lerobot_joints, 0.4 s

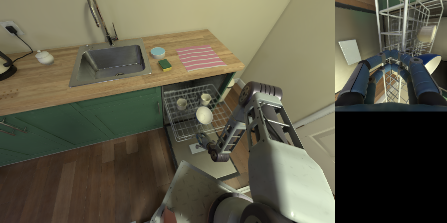R joints -8 94 115 -27 -73 -18, 655 166 57, 54 51 -67, 48 47 74, 0, tips 18 -7 147, 18 5 147, -18 6 147, -18 -6 147. Torso joints 475. Base. Camera 241 224 921, 48 27 -84, 48 -88 0
{"j1.pos": -8.0, "j2.pos": 93.7, "j3.pos": 115.2, "j4.pos": -26.8, "j5.pos": -72.6, "j6.pos": -17.7, "grip.pos": 0, "thumb_x.pos": 18.4, "thumb_y.pos": -7.2, "thumb_z.pos": 146.6, "index_x.pos": 18.4, "index_y.pos": 5.3, "index_z.pos": 146.7, "middle_x.pos": -18.4, "middle_y.pos": 6.2, "middle_z.pos": 146.6, "ring_x.pos": -18.4, "ring_y.pos": -6.0, "ring_z.pos": 146.8, "t1.pos": 474.6, "forward.pos": 0.0, "left.pos": 0.0, "turn_left.pos": 0.0}

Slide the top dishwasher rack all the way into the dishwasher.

{"j1.pos": -15.1, "j2.pos": 91.5, "j3.pos": 108.0, "j4.pos": -23.3, "j5.pos": -66.3, "j6.pos": -10.2, "grip.pos": 0, "thumb_x.pos": 18.4, "thumb_y.pos": -5.2, "thumb_z.pos": 144.6, "index_x.pos": 18.4, "index_y.pos": 0.6, "index_z.pos": 144.5, "middle_x.pos": -18.4, "middle_y.pos": 0.8, "middle_z.pos": 144.0, "ring_x.pos": -18.4, "ring_y.pos": -1.0, "ring_z.pos": 144.8, "t1.pos": 474.6, "forward.pos": 0.1, "left.pos": 0.0, "turn_left.pos": 0.0}
